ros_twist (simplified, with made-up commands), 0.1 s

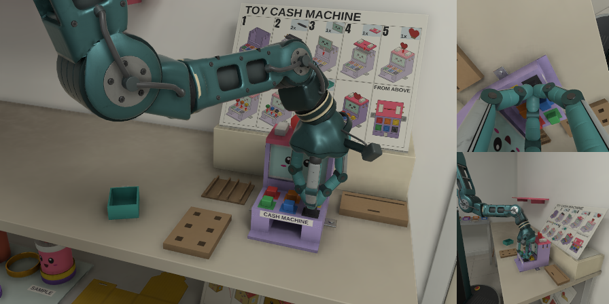R 496 14 79, 0 0 -100, -94 33 0, 0, tips 0 -8 151, 7 4 151, -6 4 151. Base. Camera 31 -450 456, 49 77 -42, 85 -52 3

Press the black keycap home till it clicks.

twist: {linear: {x: 0.001, y: -0.001, z: -0.049}, angular: {x: 0.00, y: 0.00, z: 0.00}}
gripper: {position: 0.003}
thumb: {thumb_x: 0.000, thumb_y: 0.000, thumb_z: 0.000}
index: {index_x: 0.000, index_y: 0.000, index_z: 0.000}
middle: {middle_x: 0.000, middle_y: 0.000, middle_z: 0.000}
cmd_vel: {linear: {x: 0.000, y: 0.000}, angular: {z: 0.00}}
